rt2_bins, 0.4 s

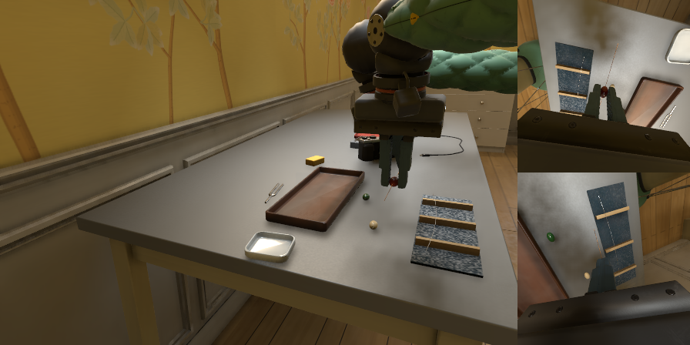R 619 174 108, -34 6 -94, -92 18 34, 0. L 638 291 115, -2 -10 -99, 98 -18 0, 13. Camera 666 814 291, 32 -90 -31, -95 -32 -4

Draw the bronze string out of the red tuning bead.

0 121 91 129 128 128 128 255 128 128 128 128 128 128 234
